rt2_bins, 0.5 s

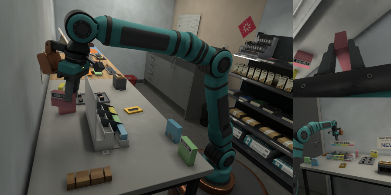R 863 67 201, 15 -8 -99, 47 88 1, 23. Base. Camera 832 675 453, -34 -86 -38, -94 32 11

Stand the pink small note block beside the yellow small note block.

0 94 91 185 126 127 196 212 128 128 128
